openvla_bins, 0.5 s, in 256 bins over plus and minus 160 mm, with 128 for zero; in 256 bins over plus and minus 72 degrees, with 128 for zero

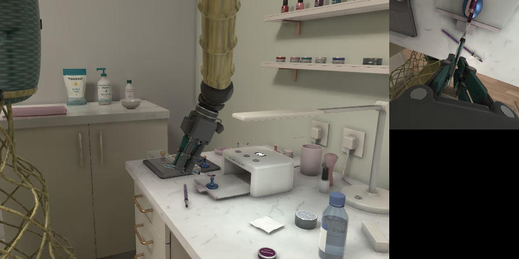R -30 97 927, -39 90 22, 35 36 -86, 9. Camera 394, 1 -98 -22

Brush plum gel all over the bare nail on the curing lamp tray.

124 128 126 128 128 128 0
